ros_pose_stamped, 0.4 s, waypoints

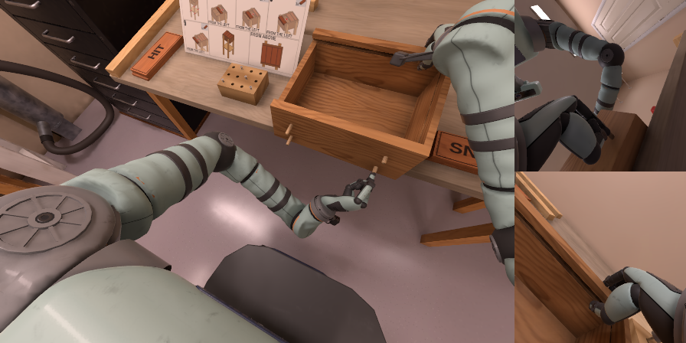R 701 -77 822, 26 0 -96, 96 -2 26, 13, tips 14 34 102, 19 59 107, 2 59 107. L 449 -61 741, 93 -27 25, 35 45 -82, 0, tips 18 -37 68, 15 -38 104, 5 -37 62. Base. Head 27 50. Camera 222 35 1180, 29 29 -91, 43 -89 -15
right_pose: {position: {x: 0.7012, y: -0.0766, z: 0.8219}, orientation: {x: 0.709, y: 0.693, z: 0.095, w: 0.093}}
right_gripper: {position: 0.0128}
right_thumb: {thumb_x: 0.0144, thumb_y: 0.0339, thumb_z: 0.1016}
right_index: {index_x: 0.0187, index_y: 0.0594, index_z: 0.1072}
right_middle: {middle_x: 0.0021, middle_y: 0.0592, middle_z: 0.1074}
left_pose: {position: {x: 0.4494, y: -0.0614, z: 0.7409}, orientation: {x: -0.220, y: 0.573, z: -0.477, w: 0.629}}
left_gripper: {position: 0.0000}
left_thumb: {thumb_x: 0.0179, thumb_y: -0.0366, thumb_z: 0.0676}
left_index: {index_x: 0.0149, index_y: -0.0375, index_z: 0.1036}
left_middle: {middle_x: 0.0049, middle_y: -0.0369, middle_z: 0.0622}
base: {forward: 0.0000, left: 0.0000, turn_left: 0.000}
head: {pan: 0.471, tilt: 0.872}

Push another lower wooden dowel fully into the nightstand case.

right_pose: {position: {x: 0.6953, y: -0.0758, z: 0.8200}, orientation: {x: 0.707, y: 0.694, z: 0.094, w: 0.093}}
right_gripper: {position: 0.0000}
right_thumb: {thumb_x: 0.0179, thumb_y: 0.0631, thumb_z: 0.0824}
right_index: {index_x: 0.0156, index_y: 0.0217, index_z: 0.0891}
right_middle: {middle_x: 0.0040, middle_y: 0.0358, middle_z: 0.0970}
left_pose: {position: {x: 0.4654, y: -0.0614, z: 0.7437}, orientation: {x: -0.226, y: 0.574, z: -0.469, w: 0.632}}
left_thumb: {thumb_x: 0.0180, thumb_y: -0.0374, thumb_z: 0.0671}
left_index: {index_x: 0.0140, index_y: -0.0416, index_z: 0.1047}
left_middle: {middle_x: 0.0049, middle_y: -0.0369, middle_z: 0.0621}
base: {forward: 0.0001, left: -0.0001, turn_left: 0.000}
head: {pan: 0.470, tilt: 0.871}
